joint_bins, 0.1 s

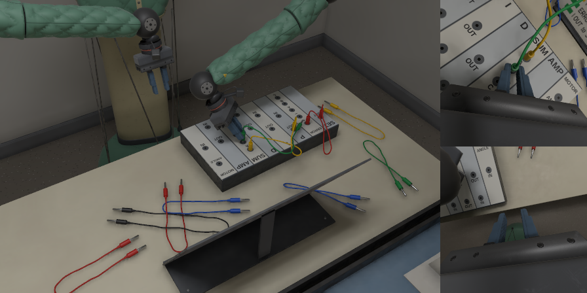R joints 96 23 -108 128 -114 74 -89, 565 74 1033, 30 10 -95, 33 -94 0, 29. L joints 85 49 -115 118 47 -93 139, 678 309 893, 30 51 -81, 87 -50 0, 13. Torso joints 777. Camera 1775 8 1938, -70 15 -70, 21 98 0

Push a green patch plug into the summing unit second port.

128 128 128 128 128 128 128 67 127 128 128 127 127 129 128 0 128
